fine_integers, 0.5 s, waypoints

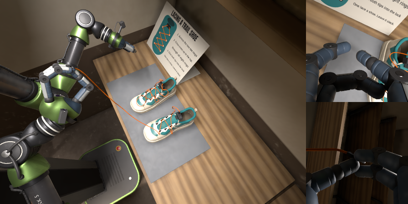R 285 151 522, 63 53 56, -74 21 64, 0, tips 0 -6 128, 12 5 131, -12 3 129. L 518 398 241, 62 -2 -79, 26 -94 23, 0, tips 0 8 145, 12 -17 147, -12 22 98. Base. Camera 361 -136 800, 19 37 -91, 89 -45 0
28465,15145,52208,972,10687,14410,0,0,-566,12771,1151,508,13094,-1152,268,12910,51834,39777,24102,28004,4956,9645,0,0,752,14510,1151,-1741,14665,-1152,2173,9778,0,0,0

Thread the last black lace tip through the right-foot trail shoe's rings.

30112,22352,47667,-1899,13734,15571,0,0,-195,12575,1152,27,12844,-1152,15,12736,51848,39777,24094,28007,4954,9648,0,0,722,14501,1152,-1777,14677,-1151,2128,9809,-3,-13,-1
